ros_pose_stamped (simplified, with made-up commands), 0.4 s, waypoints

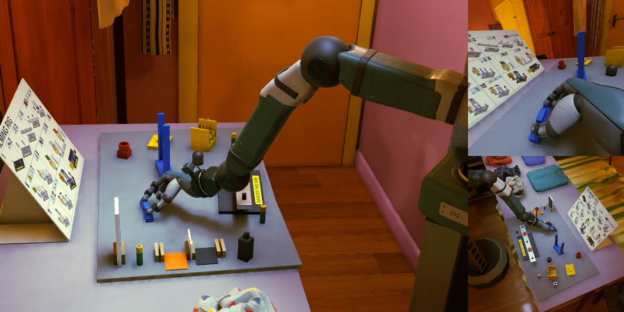R 212 -713 36, 63 -48 -62, -60 -80 0, 27, tips 15 17 124, 15 76 125, 6 43 74. Base. Camera 1224 234 885, -73 -51 -46, -59 81 4
pose: {position: {x: 0.2115, y: -0.7130, z: 0.0363}, orientation: {x: 0.852, y: -0.287, z: 0.416, w: 0.139}}
gripper: {position: 0.0271}
thumb: {thumb_x: 0.0152, thumb_y: 0.0175, thumb_z: 0.1244}
index: {index_x: 0.0150, index_y: 0.0759, index_z: 0.1255}
middle: {middle_x: 0.0063, middle_y: 0.0433, middle_z: 0.0735}
base: {forward: 0.0000, left: 0.0000, turn_left: 0.000}

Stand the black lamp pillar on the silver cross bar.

pose: {position: {x: 0.2118, y: -0.7125, z: 0.0707}, orientation: {x: 0.852, y: -0.287, z: 0.416, w: 0.139}}
gripper: {position: 0.0263}
thumb: {thumb_x: 0.0153, thumb_y: 0.0176, thumb_z: 0.1244}
index: {index_x: 0.0150, index_y: 0.0749, index_z: 0.1255}
middle: {middle_x: 0.0060, middle_y: 0.0438, middle_z: 0.0744}
base: {forward: 0.0000, left: 0.0000, turn_left: -0.001}
